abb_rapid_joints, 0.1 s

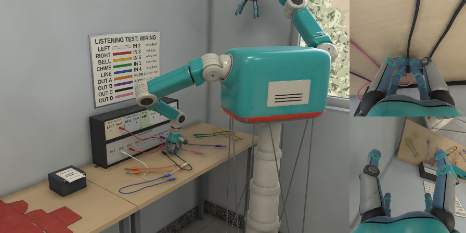R joints 136 28 -87 29 124 -114 -62, 480 -90 1488, 14 10 -98, -17 98 7, 126, tips 0 -73 123, 72 0 123, 0 72 123, -72 0 123. L joints 30 66 -74 108 40 -57 43, 337 376 774, 18 7 -98, -92 37 -14, 6, tips 0 6 120, 7 0 121, 0 -13 123, -15 0 123. Torso joints 550. Base. Camera -1316 776 1485, 93 -23 -29, -24 -97 -1
T_ROB_R: MoveAbsJ [135.6,27.6,-87.3,29.0,123.9,-114.3,-61.5], vmax, fine, tool0;
T_ROB_R: g_MoveTo 126.1;
T_ROB_R: Set_thumb [0.0,-72.6,123.2];
T_ROB_R: Set_index [72.4,0.0,123.3];
T_ROB_R: Set_middle [0.0,72.4,123.3];
T_ROB_R: Set_ring [-72.4,0.0,123.3];
T_ROB_L: MoveAbsJ [29.6,66.2,-73.9,108.3,39.5,-56.6,43.0], vmax, fine, tool0;
T_ROB_L: g_MoveTo 6.1;
T_ROB_L: Set_thumb [0.0,6.2,120.1];
T_ROB_L: Set_index [6.7,0.0,120.8];
T_ROB_L: Set_middle [0.0,-13.3,123.0];
T_ROB_L: Set_ring [-15.1,0.0,122.8];
Set_torso [550.1];
Set_base [0.0,0.0,0.0];

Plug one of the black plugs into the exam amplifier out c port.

T_ROB_R: MoveAbsJ [135.6,27.8,-87.3,29.3,123.9,-114.3,-61.4], vmax, fine, tool0;
T_ROB_R: Set_middle [0.0,72.3,123.3];
T_ROB_L: MoveAbsJ [29.9,66.8,-73.7,109.4,40.0,-57.2,43.0], vmax, fine, tool0;
T_ROB_L: g_MoveTo 0.0;
T_ROB_L: Set_thumb [0.0,-15.9,103.1];
T_ROB_L: Set_index [-25.4,0.0,90.9];
T_ROB_L: Set_middle [0.0,24.7,90.2];
T_ROB_L: Set_ring [22.1,0.0,90.9];
Set_base [-0.2,0.0,0.0];
